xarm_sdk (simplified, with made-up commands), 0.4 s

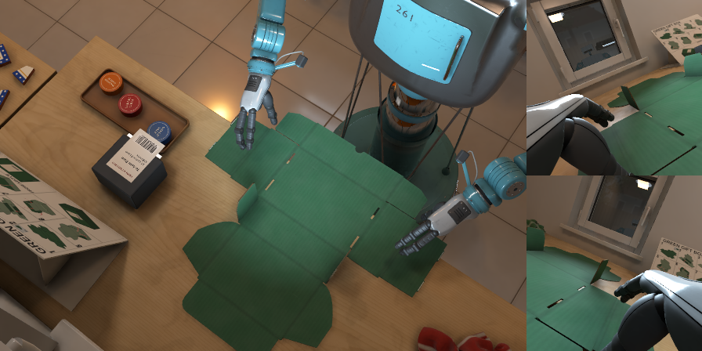R 424 -207 24, 34 41 -85, 92 2 38, 96, tips 15 -12 123, 21 106 124, 4 106 125. L 426 212 31, 33 -41 -85, -93 3 -38, 96, tips 15 12 123, 21 -106 124, 4 -106 125. Base. Camera 992 265 1382, -32 -27 -91, -60 80 -2
right.set_servo_cartesian([423.7, -206.6, 24.3, 155.8, -21.7, 100.6])
right.set_gripper_position(850)
right.move_thumb(14.7, -12.0, 123.0)
right.move_index(21.2, 105.7, 124.2)
right.move_middle(4.1, 106.4, 125.3)
left.set_servo_cartesian([425.9, 211.8, 30.5, -156.0, -21.5, -101.1])
left.set_gripper_position(850)
left.move_thumb(15.1, 12.1, 122.9)
left.move_index(21.2, -105.7, 124.2)
left.move_middle(4.1, -106.2, 125.3)
base.move(0.0, 0.0, 0.0)

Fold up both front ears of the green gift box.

right.set_servo_cartesian([424.0, -206.8, 24.4, 155.8, -21.7, 100.8])
right.move_thumb(14.6, -12.0, 122.9)
right.move_index(21.2, 105.6, 124.3)
right.move_middle(4.0, 106.3, 125.3)
left.set_servo_cartesian([424.7, 211.0, 23.5, -156.1, -21.5, -101.1])
left.move_thumb(15.2, 11.2, 123.6)
base.move(-0.1, 0.0, 0.0)
